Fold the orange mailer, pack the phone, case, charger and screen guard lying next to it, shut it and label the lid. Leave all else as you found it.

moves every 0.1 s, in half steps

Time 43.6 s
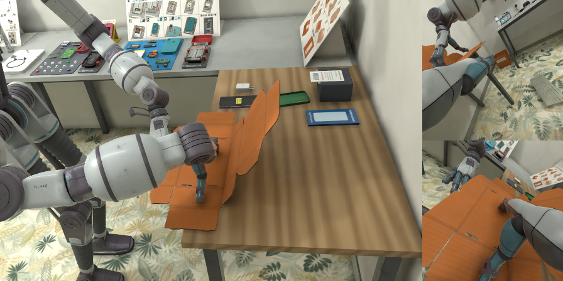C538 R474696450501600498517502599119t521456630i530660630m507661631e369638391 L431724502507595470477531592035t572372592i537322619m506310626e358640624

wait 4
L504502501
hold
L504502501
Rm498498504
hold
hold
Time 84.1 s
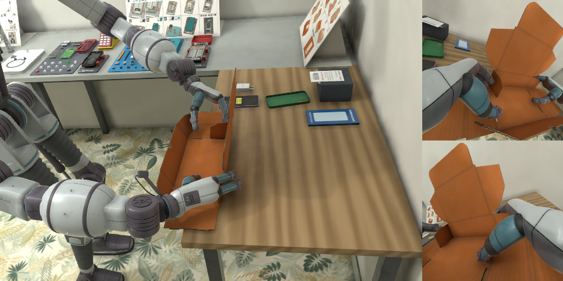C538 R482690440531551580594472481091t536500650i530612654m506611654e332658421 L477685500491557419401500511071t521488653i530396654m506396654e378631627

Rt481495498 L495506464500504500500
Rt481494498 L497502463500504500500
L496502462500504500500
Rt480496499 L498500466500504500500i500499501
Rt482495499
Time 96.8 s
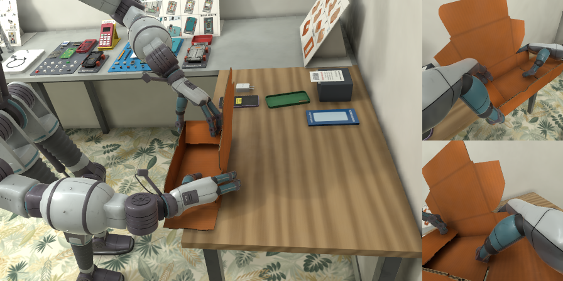C538 R482691442535551579593472477087t539504650i530611654m506611654e330659424 L468680489495595470408507538101t522503653i530381655m507381655e402620622

L513522506512484535500e542488470
Ri500500501 L509520508510484528500t499499500m498502500
L506510505507490517500
Lt499498500
Ri499498500
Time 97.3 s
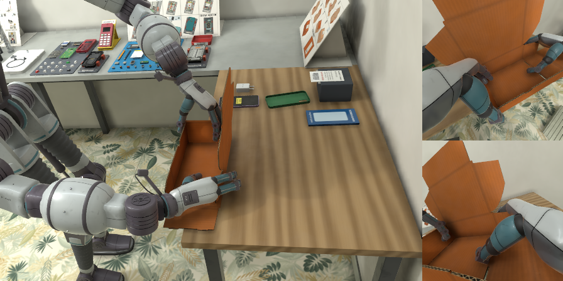C538 R482691442535551579593471477088t539503650i530612655m506611654e330659424 L469683490480595475405488529101t521503653i530381655m506381654e408619617

L504504501
Rt480490499
Rt484488499 L505506504502494504500
Rt482489499 L505508504502490507500
Rt480489499i500499500 L505508504
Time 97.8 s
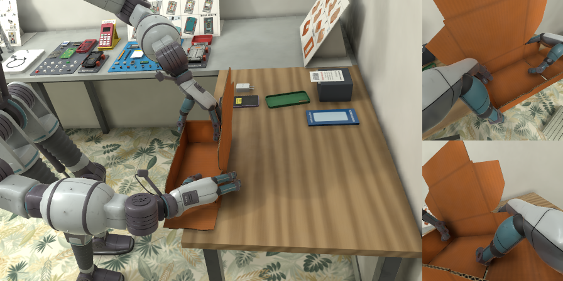C538 R482691441535551579593471478088t539503649i529611655m506611654e330659424 L469683490479595475404486526101t521503653i530381655m507382654e408619616

Rt481489499 L503508505502496504500t500498500
Rt477489499
Rt480489499 Lm497501500
Rt476489499
Rt477489499 L502508507500498503500t500502500i500498500m496499500
Rt475489499 L499508510500502503500t500506500i500494500m496495501
Rt476490499i500501500 L497508513503510500500t501508500i500494500m495493501
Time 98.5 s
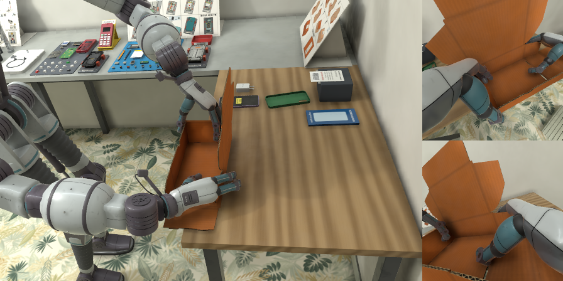C538 R482691441535551579593471478088t538503649i530610655m506611654e330659424 L469683491479595476405486527105t521504653i530379655m507379654e408619617

R498526506t473490498 L497510519505520497500m495493500
R498526506t475489498 L499510523507530495500t500502500m495495500
Rt472490498 L505510525508536494500
Rt474490498 L509510526508538494500
Rt471490498i501499500 L513510525508540494500e525458517
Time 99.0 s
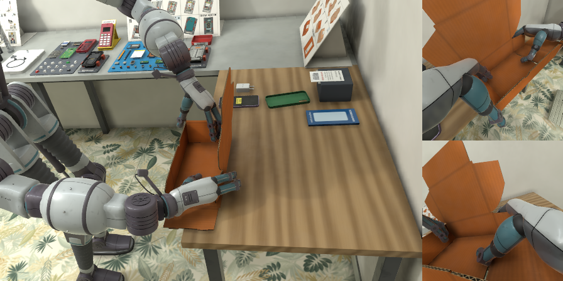C538 R482691442535550579593471477088t537503649i530612655m506611654e330659424 L468684495480597486415490552116t521510653i530375655m506373655e411612621

L513510522505532494500e521464513
L512508516504516498500m496500500
Rt470492498 Lm496501500
Rt471491498
Rt469491498i499500501
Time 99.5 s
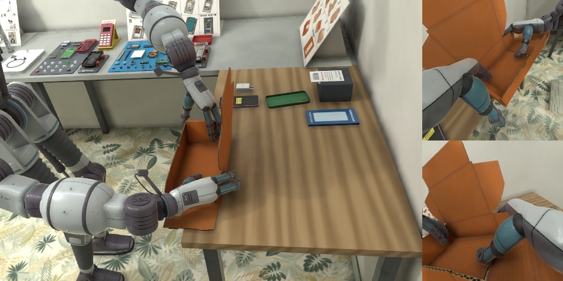C538 R482691442535550579593472477088t537503650i531611654m506611654e330659424 L469684498481598492425491565116t521510653i530375655m506372655e414607623

Rt468491497 Lm496502500
Rt469491497 Lt500498500i499502500m497501500
Rt467492497 L509508502t500495500i499505500m499504500
Rt468491497 L511508499503498500500t500495500i500505500m500505500
Ri500499499 L513508498504498498500t500495500i500505500m499505500
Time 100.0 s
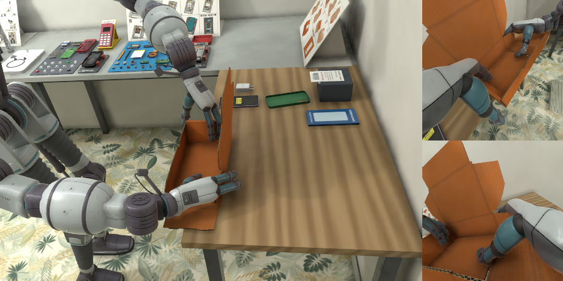C538 R482691442535550579593472477088t536503650i530612655m506611654e330659424 L469684498481598492425491565108t521505653i530380655m507374654e414607622

Rt468492497 L513506498504498498500t500495500i500505500m499506500
Rt467492496 L513506498504498498500t500495500i500505500m498506500
L513506498t500495500i500505500m498506500
Rt466492496 L511506496503496497500t500495500i500505500m498506500
Rt465492496 L511506494504492495500t500495500i500505500m498506500
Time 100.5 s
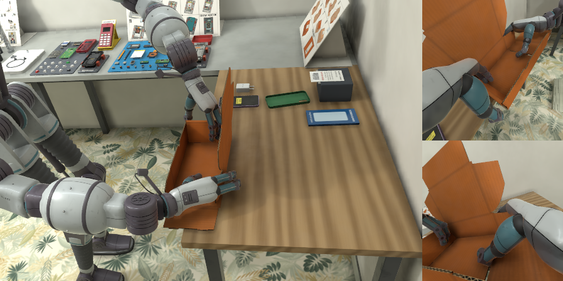C538 R482691442535550580593472477088t535503649i530611654m506611654e330659424 L471685497483598494424491565092t522498653i530388655m508382654e415608620

L512506492504490495500t500495500i500505500m498506500
Rt464492496 L512506492504490495500t500495500i500505500m498506500
L510506495504498495500t500495500i500505500m498505500
Rt463493496 L510506498504506495500t500501500i500505500m498505500
Rt462493495 L510506501501510496500i500505500m498505500
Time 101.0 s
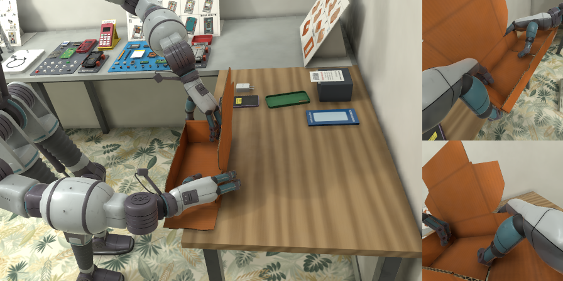C538 R482690442535550580593473477088t534503650i530611654m506611654e330659424 L472685495487599496423493564080t521492653i530395655m507389654e416609618

Rt463493495 L510506501501512496500i500505500m499505500
Rt463493495 L508506499503512497500i500505500m499505500
Rt462493495 L508506499503514497500i500505500m499500500
L508506499501520496500i500505500
Ri500500501 L507506501500526494500i500505500
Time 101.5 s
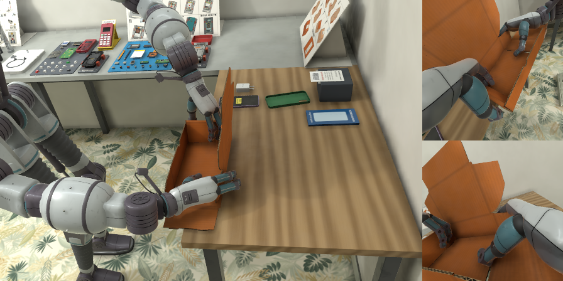C538 R482690442534550580593473477088t534503650i530611654m506611654e330659423 L473686495491600499432495573076t521494653i529403655m506392654e417607618

L508506499498528496500i500505500
L508504499498528496500i500505500
L507504498498530496500i500505500
L507504501500530494500i500505500e521470500
L507508501500534497500i500505500
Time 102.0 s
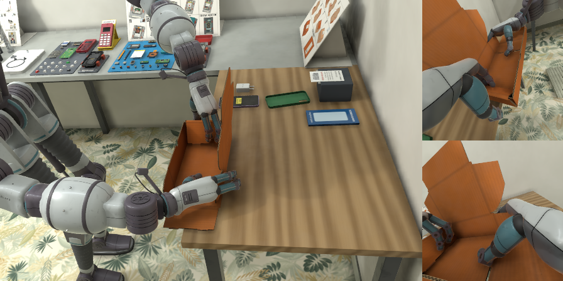C538 R482690442534550580593473476088t534503650i530612655m506611654e330659423 L474686495496600499453498588073t521494653i529410655m506391654e421601619

L508508499500540497500t500494500i500503499m500502500
Ri500499499 L507508498498542499500t500493500i500503499
L506508500498544499500t500492500i500503499m500503500
L507508501500544500500t500494500i500504500m500503500
L507510501500542500500t500495500i500505500m500504500
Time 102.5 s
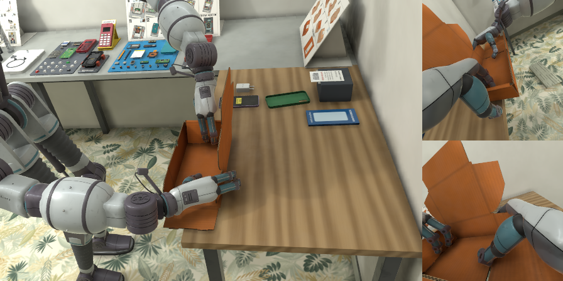C538 R482690442534550580593473476088t533503650i530611654m506611654e330659423 L475688496498600500487500599062t521486653i529413654m506394654e427596615

L508508499501542498500t500496500i500506500m500504500
L507508501500542497500t500496500i500506499m500504500
L504506498500528500500t500496500i500506499m500504500
L503506500t500495500i500507499m500504500
L506504500502502501500t500494499i500507499m500504500
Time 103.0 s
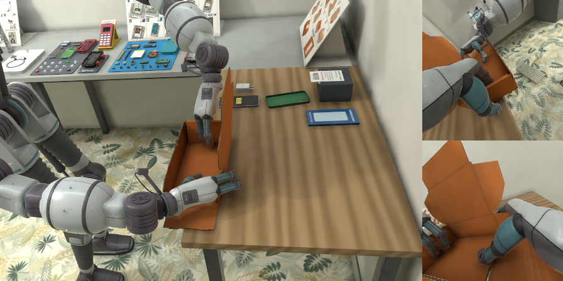C538 R482690442534550580593473476088t534503650i530611654m506611654e330659423 L476688496500600500514500599050t522480653i529419654m506400654e429597611

L504504501t500493499i500508499m500505500
Ri499501501 L504504501t500493499i500510499m500505500
Lt500493499i500511498m500505499
Lt500493499i500512497m500505499
Ri500499500 Lt500493499i500513497m500505500
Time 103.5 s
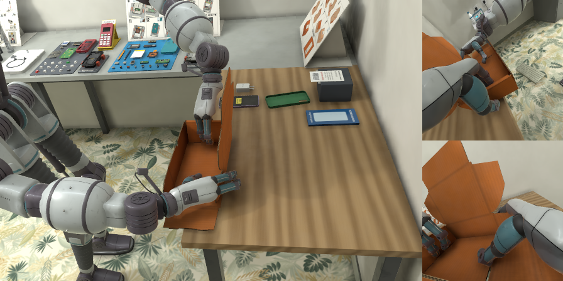C538 R482690442534550580593473476089t534503650i529612655m506611654e330659423 L476688495500600500515500599034t522469652i529421655m506407653e429597610

Lt500493499i500514497m500504500
Lt500493499i500515496m500504500
Ri501499500 Li500515496
Lt501494499i500516495
Lt501494499m500501500
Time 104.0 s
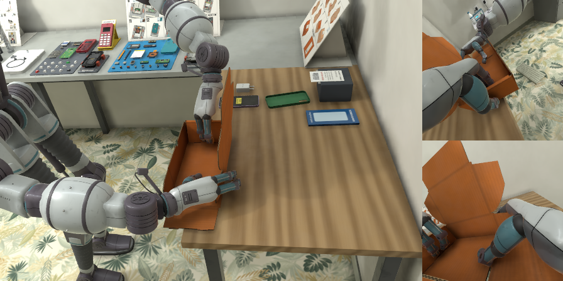C538 R482690442535550580593473476088t534503650i530611655m506611654e330659423 L476688495500600499515501599026t522464651i530423655m506413653e429597610

Lt501493499i499517495m500501500
Lt501492498m500502499
Lt501491498i499518494
Ri500499499 Lt501490497i500519493
Lm500501500
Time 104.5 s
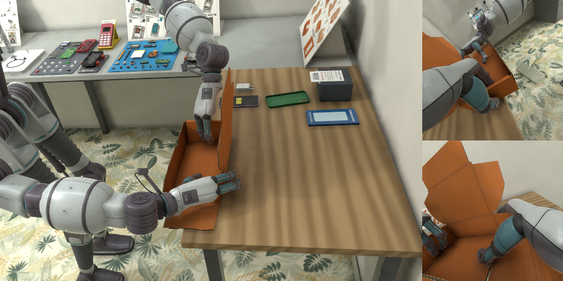C538 R482690442535550580593473476088t534503650i530610654m506611654e330659423 L476688495500600499515501599024t522464651i530424656m506415652e429597610

Lt501489497i499520493
Ri500501500 Lt501488497m500501500
Lt501483496i499524493m500506500
Lt502482495m500506499
Ri499500501 Li500523492m499509501
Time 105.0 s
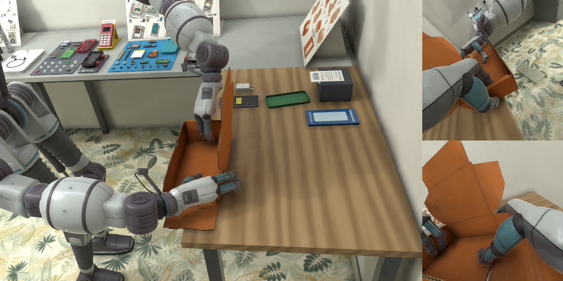C538 R482690442534550580593473476088t533503650i530611654m506611654e330659423 L476688495500600499515501599016t522462651i530429656m506421652e429597611

Rt462494495 Lm500514495
Li499519492m500515494
Li499513494m501515492
Lt502485495m501512494
Lm501513493
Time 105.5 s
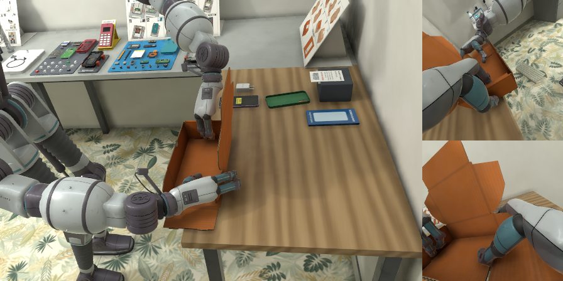C538 R482690442534550580593473477088t533503650i529612655m506611654e330659423 L476688496500600500515500599004t522459651i530435653m506435648e429597611

Lm501514492
hold
hold
Ri501499499
Lm503514491
Lm503515490
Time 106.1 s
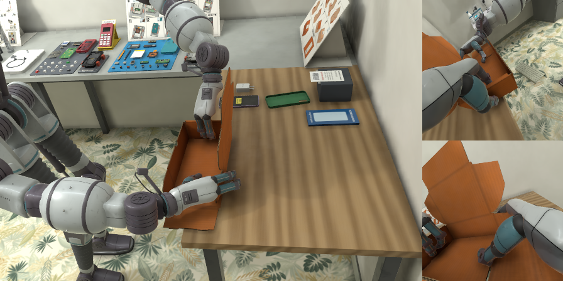C538 R482690442534550580593473476088t533503650i530611654m506611654e330659423 L476688496500600500515500599003t522460651i530436653m504436647e429597610

hold
Lt501491499i500497501m502500501
Lt501487498i500506498m501494505
Lt502475492i499515493m501498503
Ri499500501 Lt503469488i499522489m500504499
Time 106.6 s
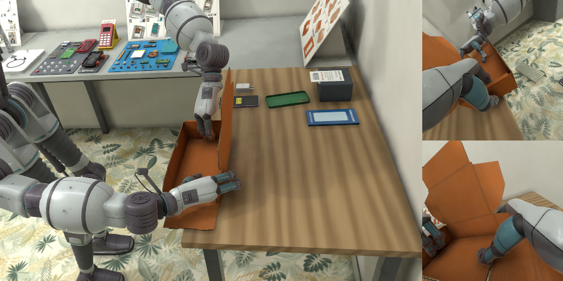C538 R482690442534550580593473477087t533503650i530611654m506611654e330659423 L476688496500600500515500599004t522457651i529433654m506432651e429597611

Lt503471489m500508497
Lt504470488i500523489m500509496
hold
Lt503470488
L504506495502500501500
L504508493506500500500
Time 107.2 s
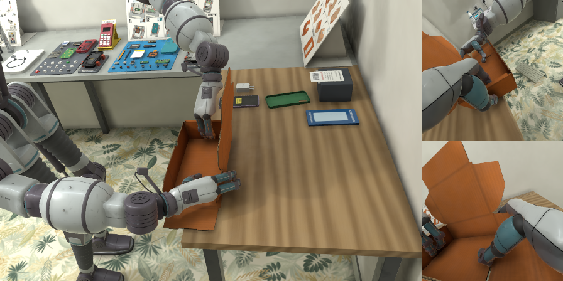C538 R482690442534550580593473477088t533503650i529611655m506611654e330659423 L476688496500600501515500599003t521457652i528434654m505433651e429597611

L504508493511500499500
L504510493514500499500
L502510491514500499500e521482481
Ri501499500 L502510491514500499500
L504512493514500499500i501521490
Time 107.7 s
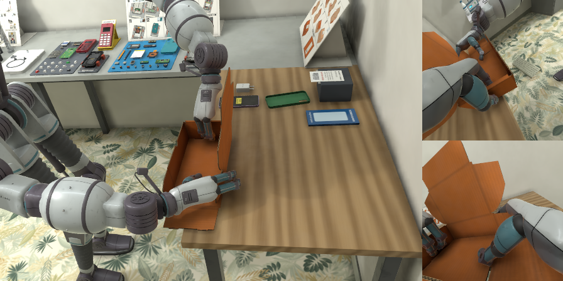C538 R482690442534550580593473477087t533503650i530611655m506611654e330659423 L476688496501599511515489598003t521458652i528434653m505434651e434593607

L504512493514500499500
L504512493513500498500
hold
hold
Ri499500500
hold
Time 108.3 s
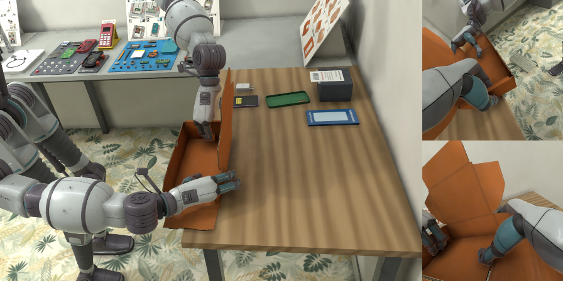C538 R482690442534550580593473476087t533504650i530611655m506611654e330659423 L476688496503598519515481597003t521459652i525435653m505435651e436591604

Rt459486494i499509500m500515500
R502524501t458478493i500519499m500519500
R502516501t458475490i500525495m500519498
R502512501t458468485i500523492m500513496
R499510502t460463480i500514492m500511494 Lm501507496
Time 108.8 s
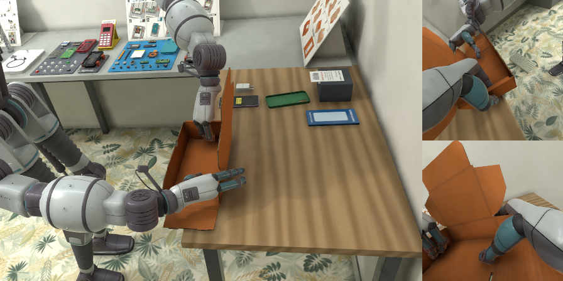C538 R483688442535550579593473476115t526499653i530636651m506633653e330659423 L476688496502598519515481597003t521459652i525435653m505435651e436591604

R494512492t465459477i500509494m500511493 L505512497
R487516481t472458473i500507493m500511492
R487516475492494491500t476463473i501511489m500511492 L505512497498500499500
R488514474t483470471i501511488m500511491
R492510472495494490500t486481474i500511489m500511491 Lt504467486m501503499
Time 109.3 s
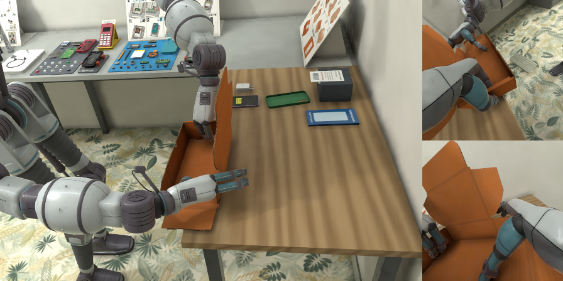C538 R482686439535551579593472476119t519460639i530650639m506651641e329658421 L476688495503598518515482597003t521459652i525435653m506434650e436591604

R492506469497494492500t492479472i500509491m500510491 L504514501499498502500
R490502465495492493500t497482475
R489502470495492493500t503484478
R492500472497492495500t497485478
R493500475t500485480 Lt505468488m500506498
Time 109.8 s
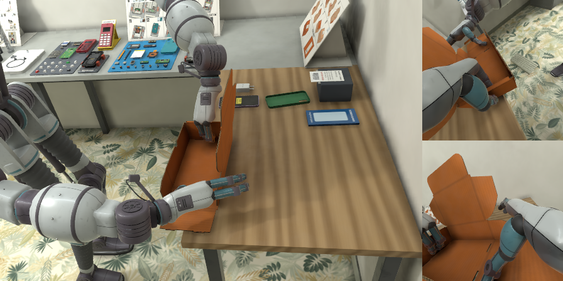C538 R479685432534551579593469480119t515455629i530659630m505660632e328657417 L476688494503599517514483598003t520458652i525435653m507433651e436591604

R491502474499496502500t503485480
R487504475500496506500 L500514503499500502500
R485504474500496506500
R486504477501498508500t509490489
R484506478499498513500t510497498
